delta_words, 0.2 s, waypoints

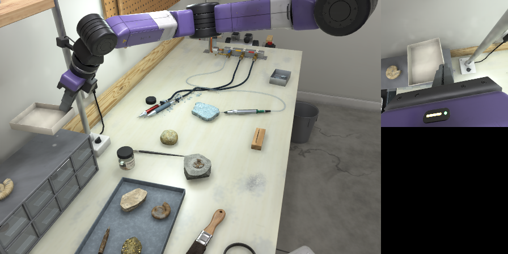R -366 462 761, -54 83 13, 24 0 97, 2. Camera 722, -1 58 81, 100 1 0

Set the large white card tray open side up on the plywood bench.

R up 16 tipaway 0 open 2
